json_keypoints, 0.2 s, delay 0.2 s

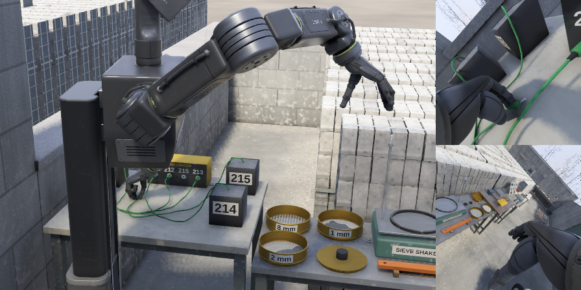R 560 -98 536, 0 0 -100, 100 0 0, 81, tips 13 -10 103, 18 89 104, 3 90 105, -11 90 102, -24 88 86. L -86 529 12, 0 0 -100, 98 -18 0, 8, tips 12 -27 105, 20 -47 106, 6 -48 105, -8 -33 51, -18 -33 46. Base. Camera 264 -1375 867, -3 95 -32, 100 3 1
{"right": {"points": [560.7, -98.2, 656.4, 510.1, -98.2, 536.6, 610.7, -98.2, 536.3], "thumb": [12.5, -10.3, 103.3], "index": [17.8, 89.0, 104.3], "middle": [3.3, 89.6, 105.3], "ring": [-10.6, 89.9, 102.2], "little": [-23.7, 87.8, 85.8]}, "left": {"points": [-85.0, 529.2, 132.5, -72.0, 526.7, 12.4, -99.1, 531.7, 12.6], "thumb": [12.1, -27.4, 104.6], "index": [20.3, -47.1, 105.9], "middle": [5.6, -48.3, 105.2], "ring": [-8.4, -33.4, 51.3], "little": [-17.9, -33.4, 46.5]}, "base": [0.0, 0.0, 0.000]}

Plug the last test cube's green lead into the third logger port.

{"right": {"points": [560.5, -96.7, 656.7, 510.0, -96.7, 536.8, 610.6, -96.7, 536.6]}, "left": {"points": [-78.5, 532.7, 154.4, -68.9, 530.5, 34.4, -88.6, 534.2, 34.5], "thumb": [15.1, -46.2, 98.4], "index": [18.2, -37.7, 102.5], "middle": [5.1, -40.4, 101.3], "ring": [-8.3, -34.4, 48.0], "little": [-18.2, -35.2, 43.1]}, "base": [0.0, 0.1, 0.000]}
